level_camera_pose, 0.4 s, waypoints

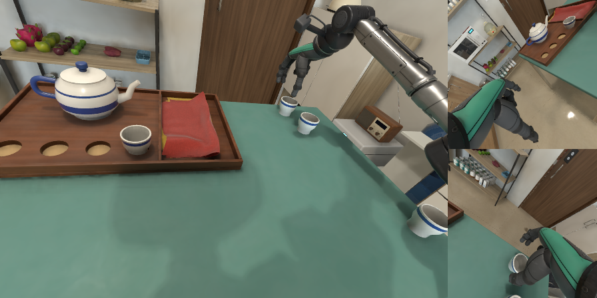R 238 221 599, 0 100 0, -23 0 97, 73, tips 15 2 124, 24 90 125, 6 91 125, -10 40 66, -22 39 59. L -503 171 32, 0 100 1, -6 1 -100, 69, tips 15 11 123, 15 -103 124, 6 -44 75, -10 -40 66, -21 -39 59. Base. Head -29 20. Camera 324, 12 64 76, 98 -19 0
R559555400500600500477500597073t500500500i500500500m500500500r500500500l500500500 L374543258500600501494501400069t500500500i500500500m500500500r500500500l500500500 B500500500 E500500

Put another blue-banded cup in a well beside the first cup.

R568561407500600500480500598074 Ll500499500 E501500
